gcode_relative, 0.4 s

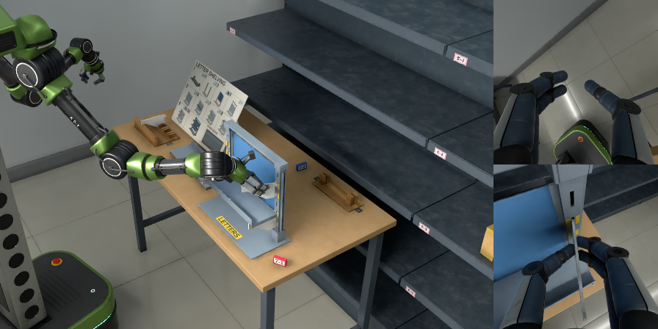R 436 -837 247, 56 -49 -67, -60 -79 7, 0, tips 0 -7 145, 12 7 146, -12 7 146. L 658 403 139, 10 53 -84, 61 -70 -37, 25, tips 0 22 146, 12 -20 146, -12 -20 146. Base. Camera -772 -1836 1421, 62 54 -57, 66 -75 0

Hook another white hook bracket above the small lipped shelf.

T1 G91 G1 X-1.2 Y-15.6 Z-0.3 A-1.7 B0.6 C12.9 S0.0
T2 G91 G1 X0.0 Y0.0 Z0.0 A0.0 B0.0 C0.0 S24.7
